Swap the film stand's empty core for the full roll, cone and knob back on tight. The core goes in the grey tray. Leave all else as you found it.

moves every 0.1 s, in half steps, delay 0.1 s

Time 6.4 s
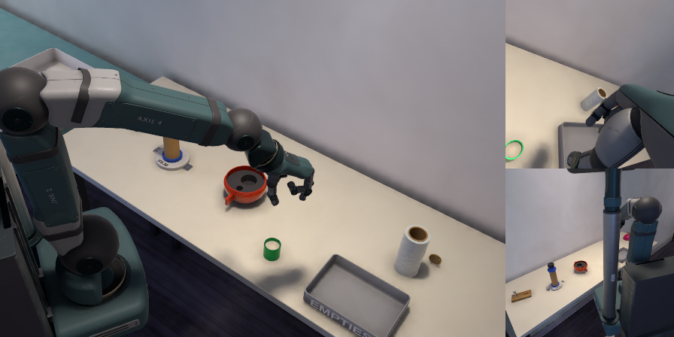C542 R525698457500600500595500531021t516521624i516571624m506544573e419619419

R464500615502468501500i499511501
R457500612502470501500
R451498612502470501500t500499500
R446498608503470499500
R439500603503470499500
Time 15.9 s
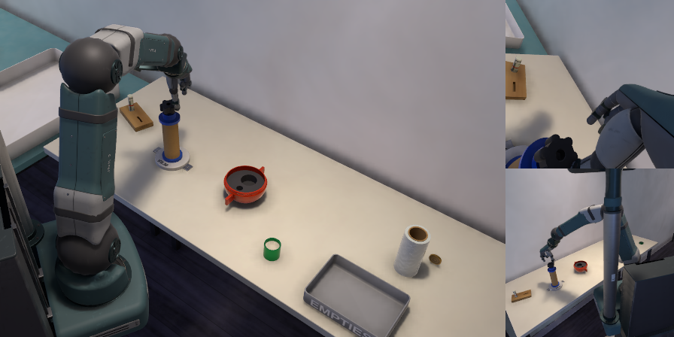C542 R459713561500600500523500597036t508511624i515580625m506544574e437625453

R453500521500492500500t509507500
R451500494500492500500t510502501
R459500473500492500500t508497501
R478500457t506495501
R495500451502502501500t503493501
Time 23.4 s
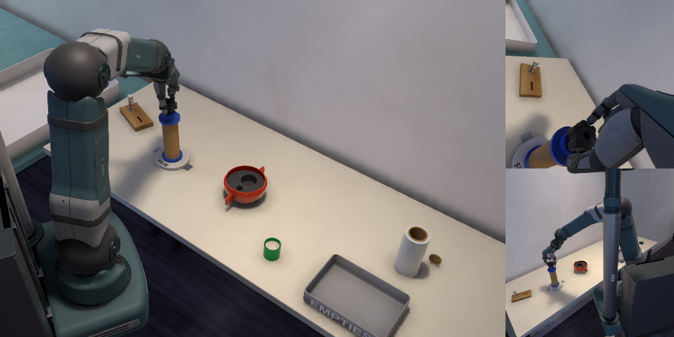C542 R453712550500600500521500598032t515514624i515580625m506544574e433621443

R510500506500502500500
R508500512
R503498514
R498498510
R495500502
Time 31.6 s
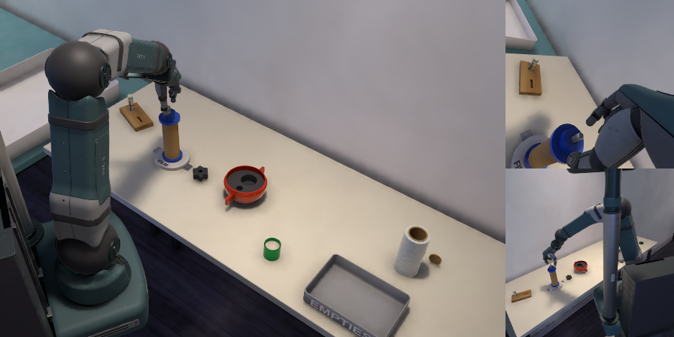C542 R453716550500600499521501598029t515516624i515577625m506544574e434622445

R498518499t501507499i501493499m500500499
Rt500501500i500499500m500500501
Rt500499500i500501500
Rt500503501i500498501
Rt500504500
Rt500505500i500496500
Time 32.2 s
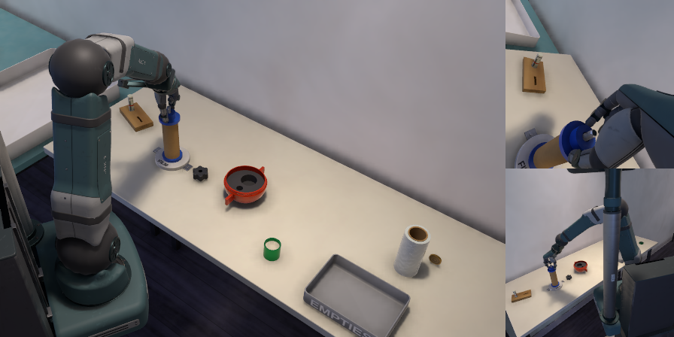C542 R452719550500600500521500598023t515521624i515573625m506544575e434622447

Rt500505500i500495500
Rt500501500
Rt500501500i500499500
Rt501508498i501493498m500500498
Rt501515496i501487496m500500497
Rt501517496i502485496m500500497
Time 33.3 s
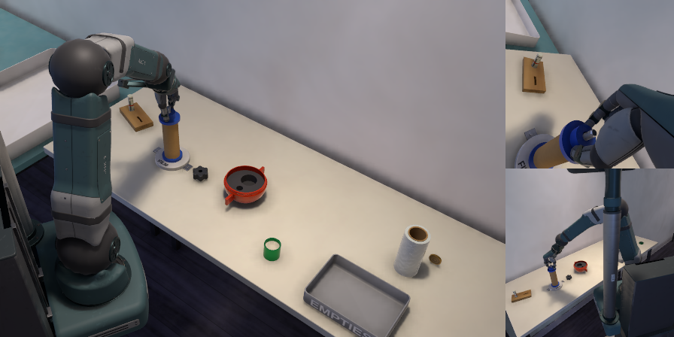C542 R452719550500600500521500598016t515525624i516568625m507544569e434622446

R500476500m500500497
R500454500
R500430500m500500497
R493418502500498500500
R474426507500494500500
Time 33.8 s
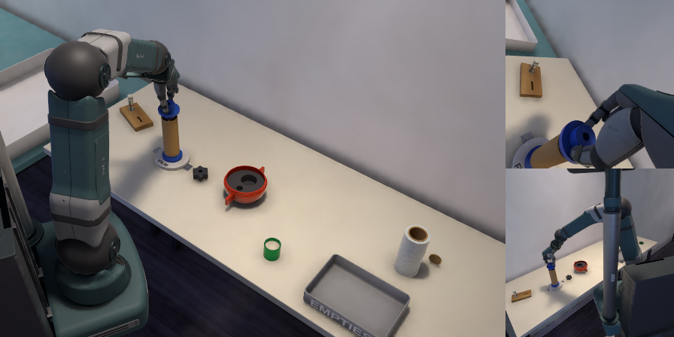C542 R452708550500600500521500598016t515525624i516568625m507544565e433621441

R451452516500490500500m500501498
R429498524500484500500
R414536529500480500500
R409554529500480500500
R415562525499482502500
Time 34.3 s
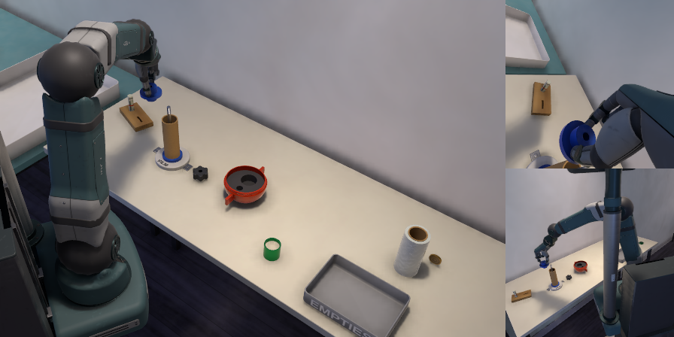C542 R436704556501600500507500600017t515525624i516568625m507545562e430622445

R433578519499488502500
R454592512502492501500
R476602506502496501500
R491604501
R498600499
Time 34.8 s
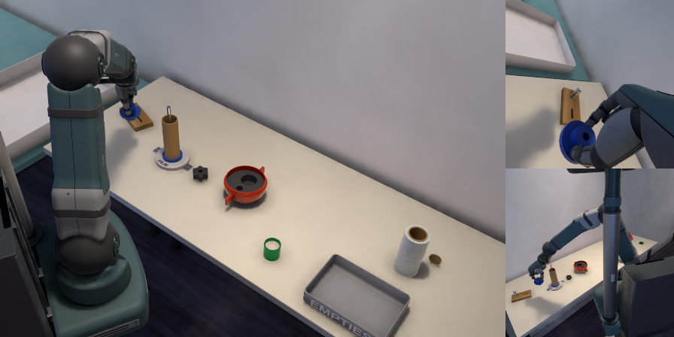C542 R424728559500600500499500600016t515525624i516568625m507545562e429627459

R500592500
R501578498
R501564498
R501544498t503517496
R500528500
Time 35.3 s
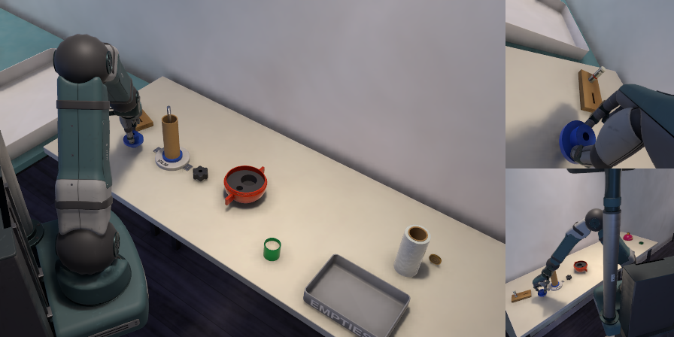C542 R424749559500600500499500600016t515525624i516568625m507545562e428633470

R500512500
hold
hold
R500502500t501515496i501486496
Rt501507499i501494499
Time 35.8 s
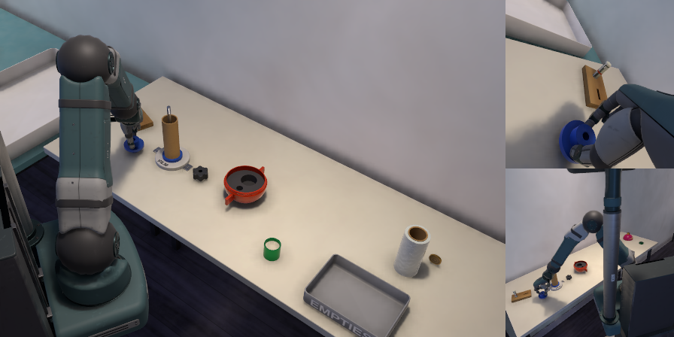C542 R424752559500600500499500600016t516525624i516568625m507545562e428634471

Rt500499500i500501500
Rt500497500i501502500
Rt500496500i500503500
hold
Ri500502500
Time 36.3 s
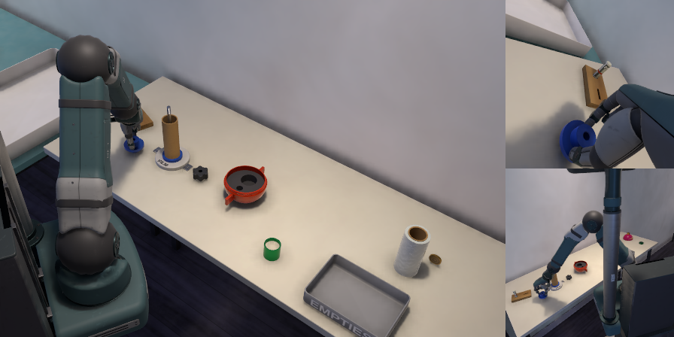C542 R424752559500600500499500600023t516521624i516572625m507545562e428634471

Ri500502500
Rt500498500i500503500
R501484498500502500500t500487500i500516500m500499505
R503462499499504502500i500518500m500499506
R515442495500508504500i500510500m500501507
R530428490502514507500i499500500m500500506
R546420486502520507500m500500505
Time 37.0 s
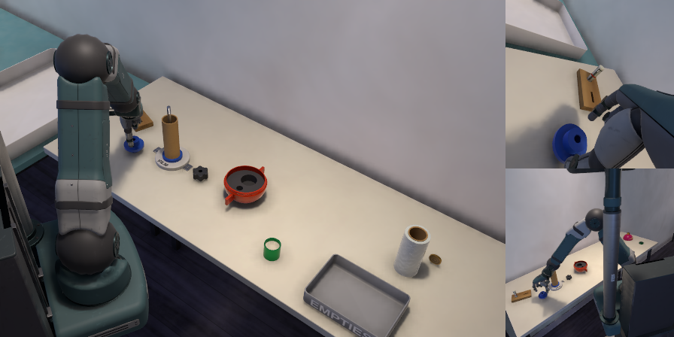C542 R426743559498600501504499600042t515509624i516588625m507545569e430629463

R558420482500522506500m500499504
R565422480500524506500
R566422478502524507500
R569422477502524507500
R569426477502526507500
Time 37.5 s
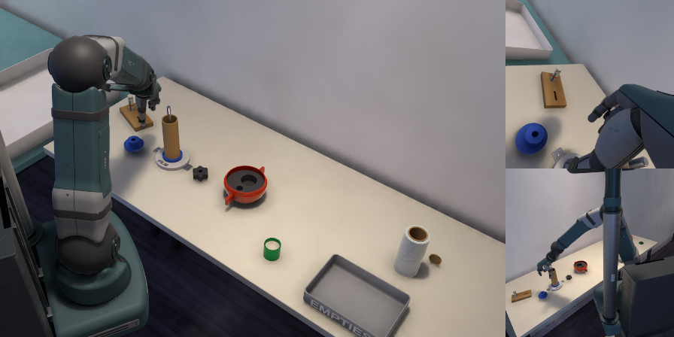C542 R441721554491600503525499597042t516508624i515585626m507544574e433622447

R561460481502524507500
R549506484502520507500t499502500i500498500
R531542491500514504500t499504500i500496500
R514558497500508504500t500504500i501496500
R505554498501506503500t500504500i500496500
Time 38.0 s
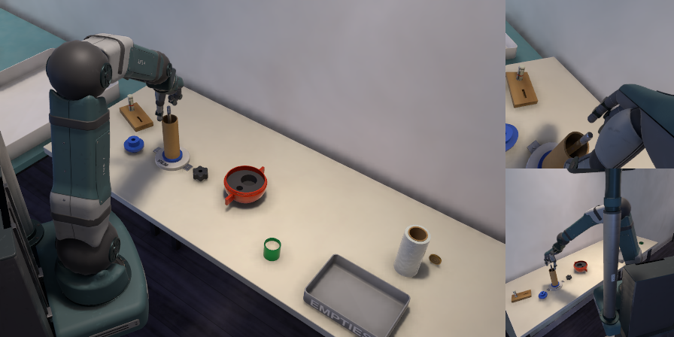C542 R452719550486599506542500591038t515510624i515583626m507544574e435622447

R503540499501504503500t501500500i500499500
R503522499t500505500i500494500m500500499
R500508500t500499500i500499500m499500500
R500502500t500507499i501492499m500500499
Rt500501500i500497500m500500501
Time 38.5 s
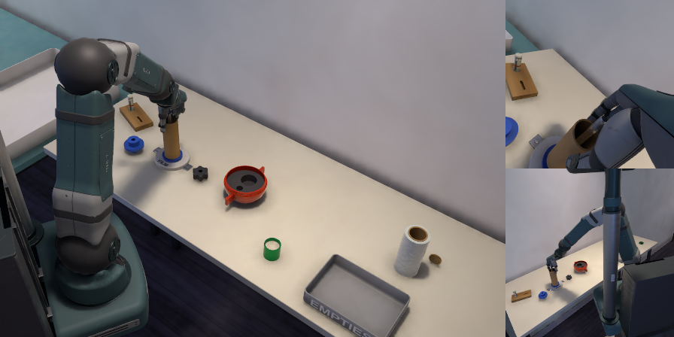C542 R453727550484599507544500590032t515513624i515578626m506544574e435623450

Rt500504500i500495500
Rt500504500i500496500
Ri500495500
Rt500501500i500498500
Rt500507499i500492498m500500498
Rt501514498i502486497m500500497
Rt501517497i502484496m500500497
Rt501517497m500500497
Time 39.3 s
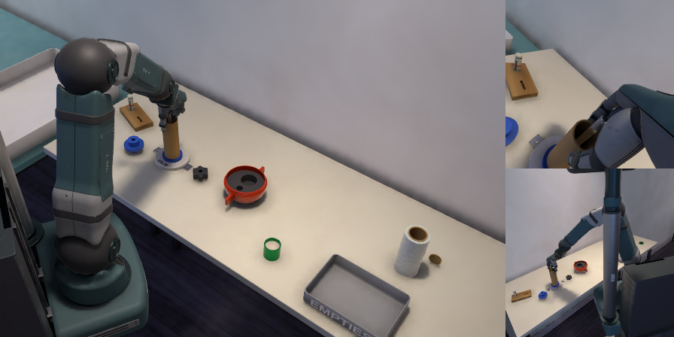C542 R453727550484599507544500590024t515518624i516571625m506544572e435623450

Rt501518497i502483496m500500497
Rm500500497
Rm500500497
hold
Rm500500497
R500492500
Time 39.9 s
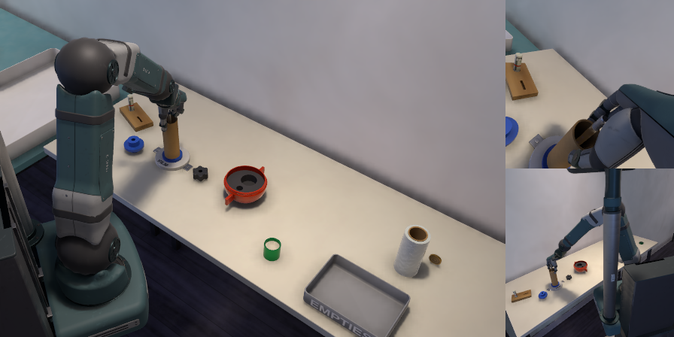C542 R453727550484599507544500590024t515519624i516571625m506544567e435623450

R500482500m500500497
R500484500
R501492498
Rm500501499
hold
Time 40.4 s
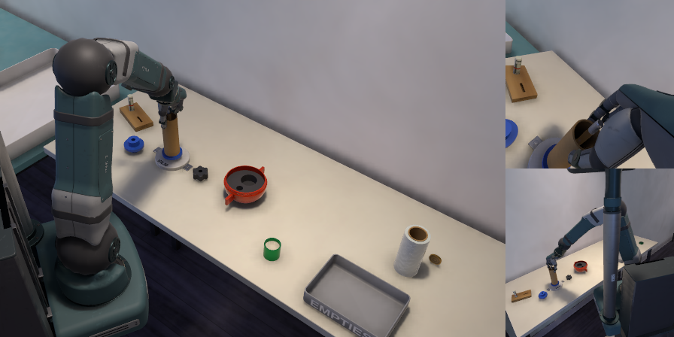C542 R453724550484599507544500590024t515519624i516571625m506544564e435623448

hold
R501496513493500502500
R506492530483500504500
R503494514493500502500
R497496480516500498500
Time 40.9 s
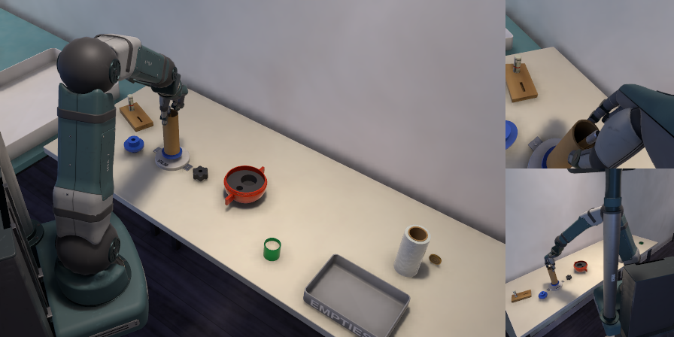C542 R453724553483599501544507590025t515518625i516571625m506545563e436624452

R491492456528500494500
R491492458526500493500
R497496490507500498500
R506496524483500504500
R510494540472500506500
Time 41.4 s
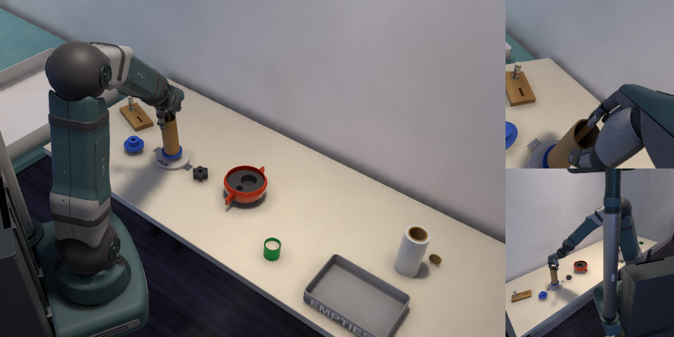C542 R452722549485598511544497590024t515519625i516572625m506545563e435622446

R508492540474500507500
R502492511493500502500
R496494477519500496500
R491492456529500492500
R491492456526500493500
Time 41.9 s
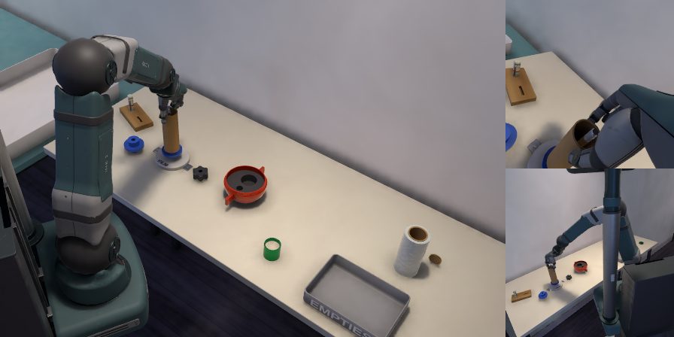C542 R452721548486598513544494590024t515519625i516572625m506545563e434622445

R496494473517500496500t502517497
R498498489
Rt502514497
R497500497500500500500
hold
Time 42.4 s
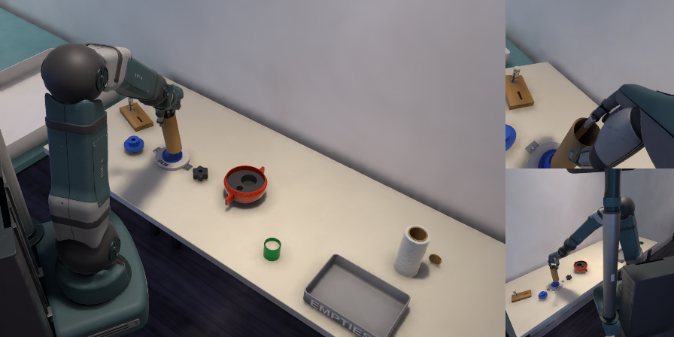C542 R452720546487597519544489589022t517522624i516574626m506545563e433621440

hold
R502486505493500502500
R504466517486500503500
R504438523483500504500
R503416520488500504500
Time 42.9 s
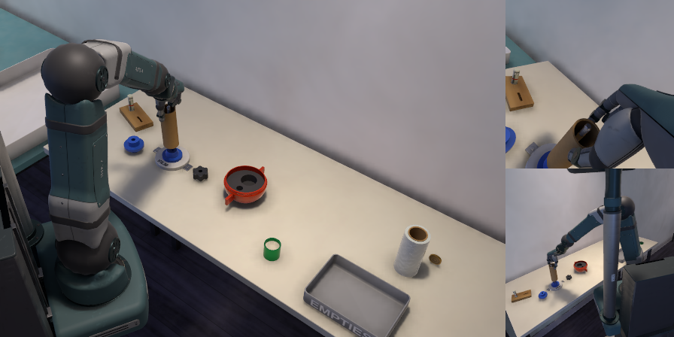C542 R452713549485598511544497590023t517520624i516572626m506545563e433621440

R502398511493500502500
R501392503
R502390501
R503392499
R524418481500506500500
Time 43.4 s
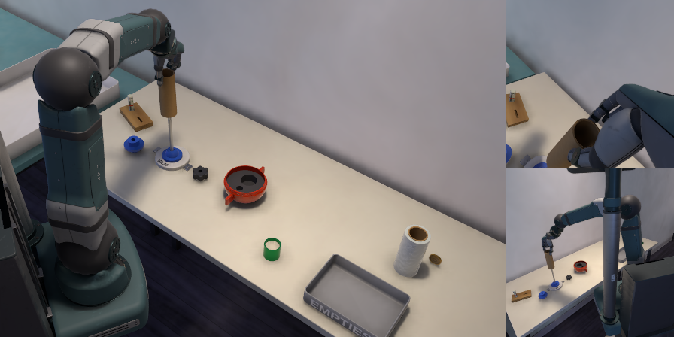C542 R453685550485598508544500590023t517520624i516572626m506545563e432619433

R555454457500514500500
R578488442500520500500
R586510437500524500500
R589522436500524500500
R590524434500526500500t500515497
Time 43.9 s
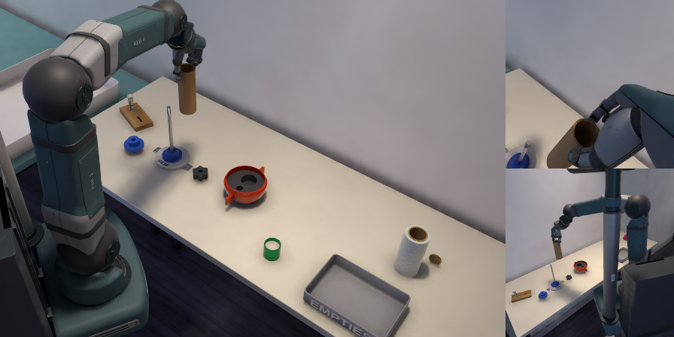C542 R474682535486598511561500579023t517520624i516572626m506545563e430619425

R592524433500526500500
R593524431498526499500
R593524431498526499500
R591524430498526499500
R590526427501526498500
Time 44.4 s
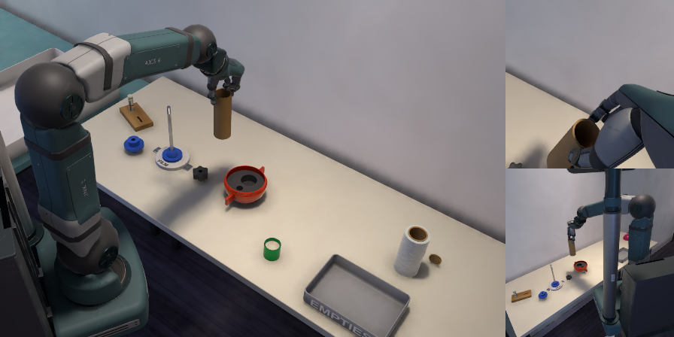C542 R494687520488598514577500564023t516520624i516572626m506545563e429619422

R589526425501526498500
R588524422498526499500
R586524422498526499500
R583526418500528500500
R580526415500528500500
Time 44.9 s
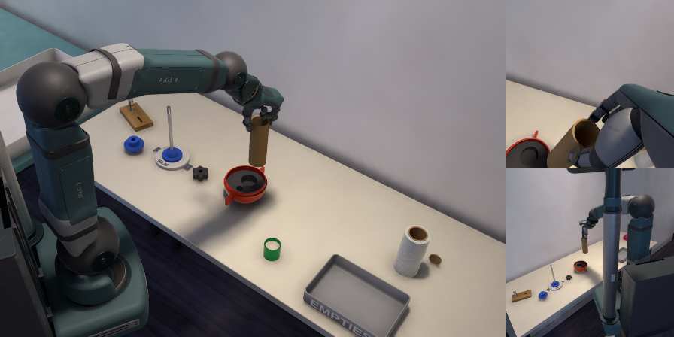C542 R516693501492598516590500543023t516520624i516572626m506545563e430619423

R578526414499526497500
R578526414499524497500
R575526411498526499500
R572524408500526500500
R570524407500526500500
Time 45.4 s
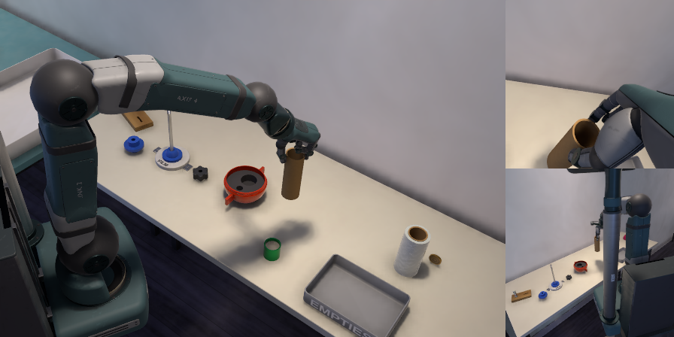C542 R537700477496598518598500519023t516520624i516572625m506545563e435619425

R568524406499524497500
R564526405499524497500
R563526404500524500500
R563526402500524500500
R563526402498522499500
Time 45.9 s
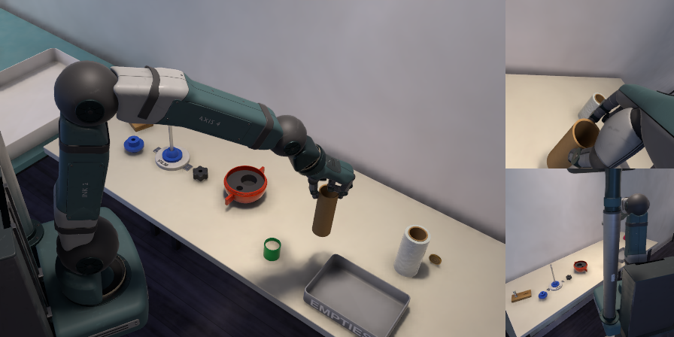C542 R552706456500598518600500499023t516520624i516572625m506545563e444620425

R561526403498520499500
R560524405499520497500
R555528414501518498500
R545532427500516500500
R531536448500510500500
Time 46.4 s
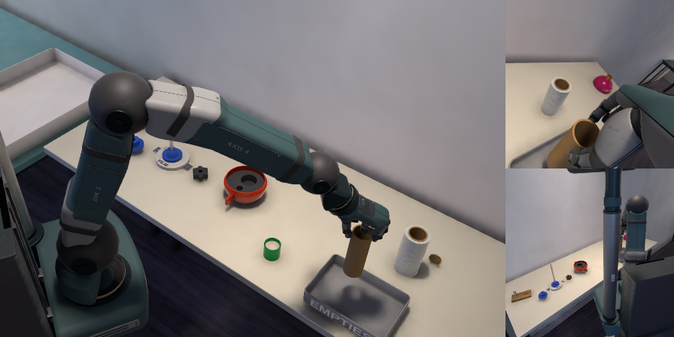C542 R567713435503598518598501482023t516520624i516572625m506545563e457623423

R517536468499506497500
R509524482
R503510493
hold
hold
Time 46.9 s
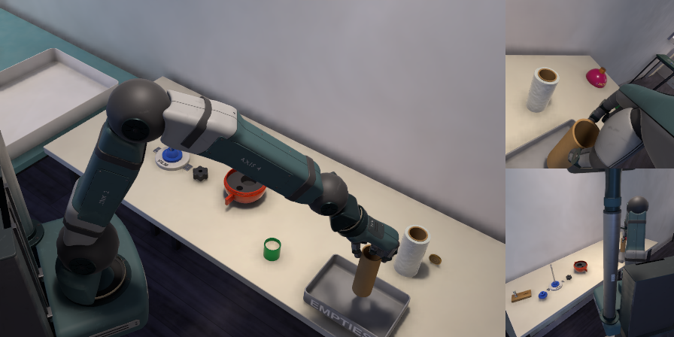C542 R570718431504598517598499479023t516520624i516572625m506545563e461625423

R500520500
R500540500
R500550500
R498548499
R500538500
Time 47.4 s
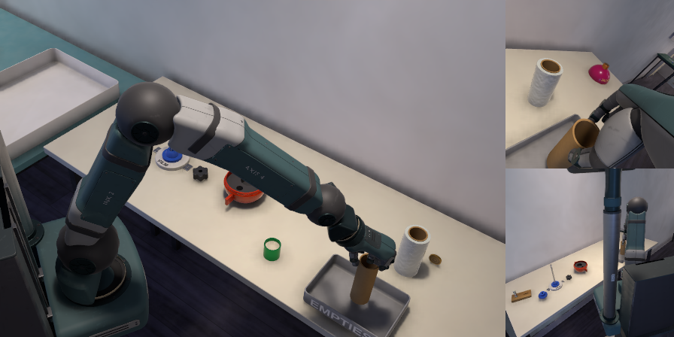C542 R570728430504598517598499479023t516520624i516572625m506545563e466627423

R500528500
R500514500
hold
R498502499499500502500
hold
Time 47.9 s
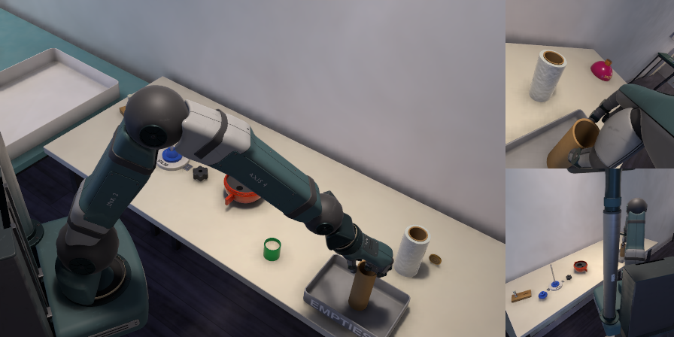C542 R569731430504598517598500479023t516520624i516572625m506545563e468628423

Rt499515497
Rt499512498i501486497
Rt500504499i500495499
Rt501499500i500501500
Rt501497500i500503500
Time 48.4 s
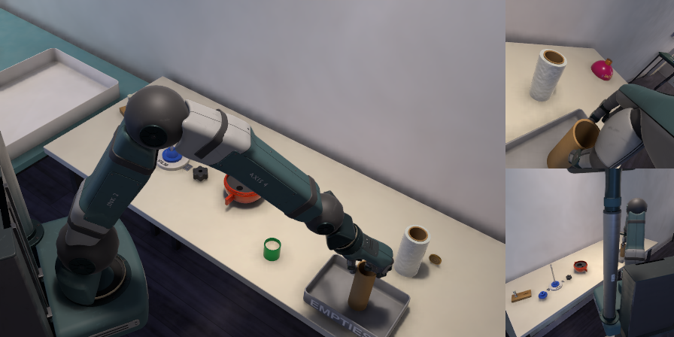C542 R569731430504598517598500479026t516518624i516574625m506545563e468628423

Rt501496500i501505500
hold
Rt500498500i500503500m500500502
Rm500499506
R500496500t499495500i499506500m500498507
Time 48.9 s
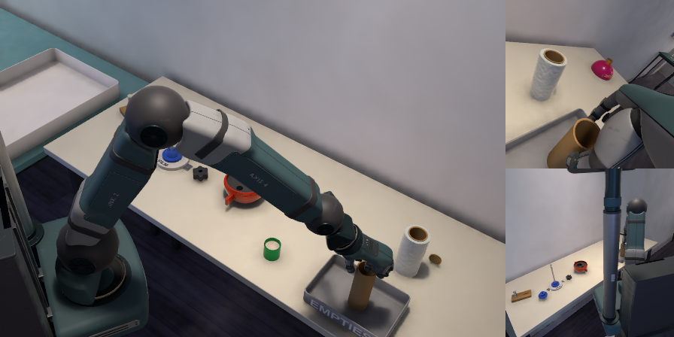C542 R569731430504598517598500479031t516515624i516578625m506544567e468628423

R500478500t499484500i499517500m500499507
R505458504m500500505
R525448518500496500500
R550452536500492500500m500501502
R570470551500490500500
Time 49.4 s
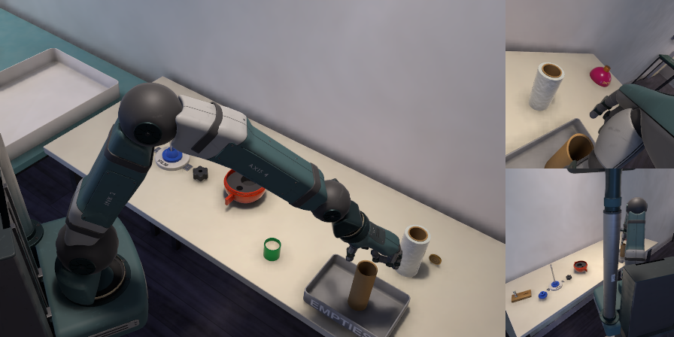C542 R575722434503599517598500482055t515499624i515595625m506543573e467628424

R582484559500490500500m500500501
R585490563500490500500
R584490565501492498500
R578492560501492498500
R566498551501494498500
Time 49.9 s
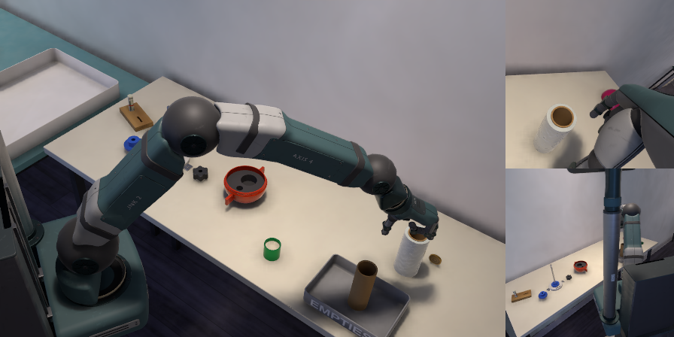C542 R596718450501599517600501491055t515499624i515595625m506544574e484639429

R550510538501496498500
R533520526501496498500
R517514513
hold
hold
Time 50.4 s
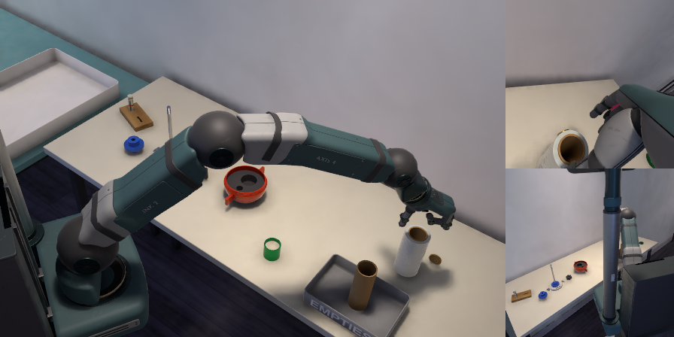C542 R604721456501599517600500494055t515499624i515595625m506544574e491646432

hold
R495516502
R489530502t500506500i500495500
R491540501
R496540500
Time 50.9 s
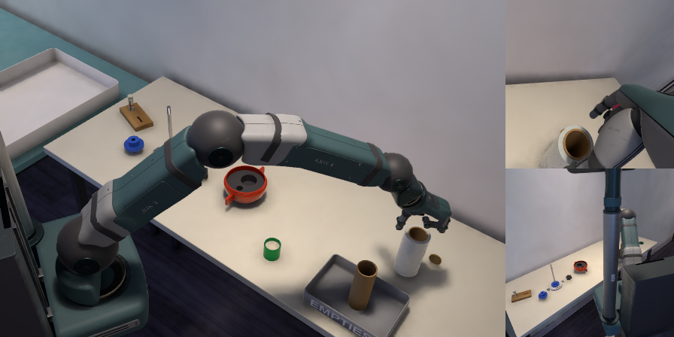C542 R603726457501598517600500494050t515503624i515591625m506544574e491646432

R500534500
R500526500t500508500i500493500m500500498
Rt500504500i500497500m499500500
Rt501510500i501491500m500500498
Rt500497500i500502500m500500501
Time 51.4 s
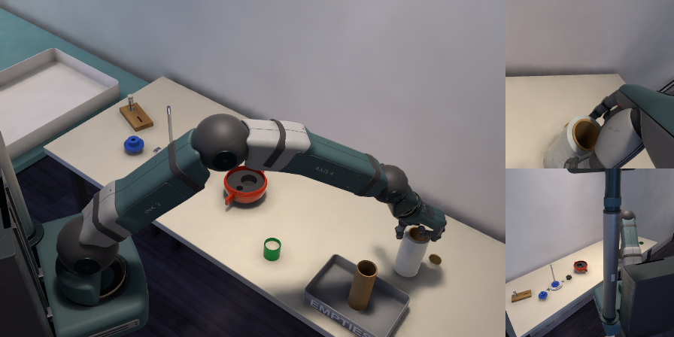C542 R603732457501598517600500494039t515510624i515585626m506543573e492647432

Rt500504500i500495500
Ri500495500
Ri500496500
Rt499500500i500499500
Rt500506500i500494500m500500499
Rt501513499i501487499m500500497
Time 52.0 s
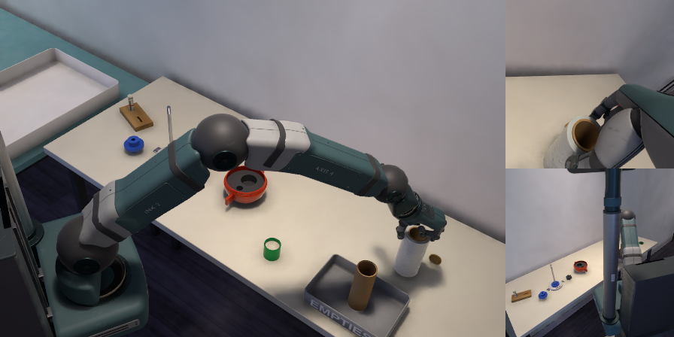C542 R603732457501598517600500494036t515511624i515581626m506544574e492647432

Rt502518498i502483498
Rm500500497
Rt501519497i501482497m500500497
Rm500500497
Rm500500497
Rm500500497
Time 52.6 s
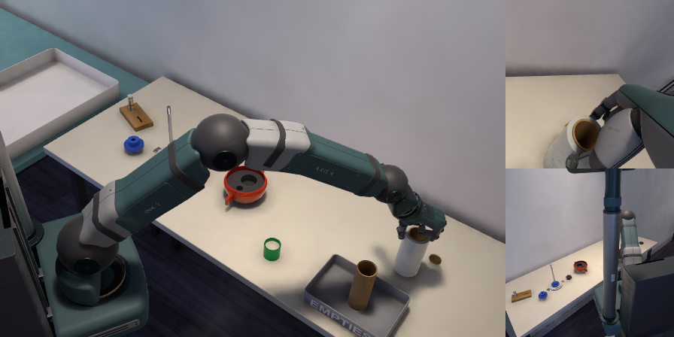C542 R603732457501598517600500494033t515513624i515580626m506544569e492647432

hold
R500488500m500500497
R500464500
R495438502
R484418509500498500500m500501498
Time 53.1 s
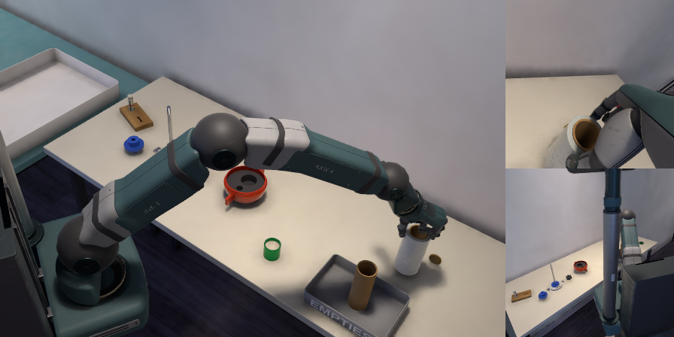C542 R603727457501598517600500494033t515513624i515580625m506544565e490645432

R463420524500494500500
R435440541500490500500
R417462554500488500500
R411472558500488500500
R409476559499486502500
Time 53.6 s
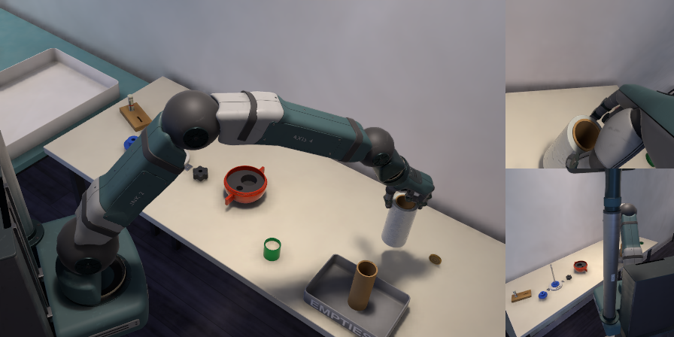C542 R585710467501598517600499502034t515513624i515580625m506545563e474632433

R408476561499486502500
R407476563499484502500
R407476563499484502500
R407476563499484502500
R407476563500482500500
